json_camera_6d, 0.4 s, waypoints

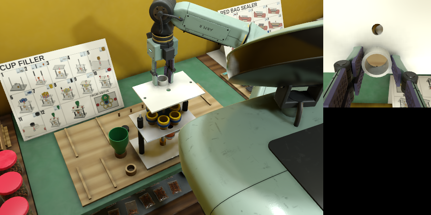R 1 -100 986, -1 73 68, -86 33 -38, 39. Base. Camera 864, 2 -74 -67
{"arm": {"position": [0.001, -0.100, 0.986], "rotation": [0.502, 0.593, -0.629, -0.865, 0.334, -0.375], "gripper": 0.039}, "base": [0.000, 0.000, 0.000]}

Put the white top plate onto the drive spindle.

{"arm": {"position": [-0.014, -0.060, 0.977], "rotation": [0.503, 0.585, -0.636, -0.864, 0.329, -0.380], "gripper": 0.030}, "base": [0.000, 0.000, 0.000]}
